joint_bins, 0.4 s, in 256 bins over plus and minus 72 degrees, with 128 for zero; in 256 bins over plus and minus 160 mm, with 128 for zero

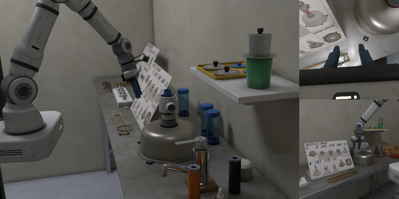R joints -33 23 116 -21 31 57, 508 244 1003, 27 -5 -96, -11 -99 2, 43. Torso joints 546. Base. Camera 541 -1383 1450, 1 96 -28, 100 -2 -5

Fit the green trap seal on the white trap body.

119 143 124 148 126 105 100 128 128 128 128
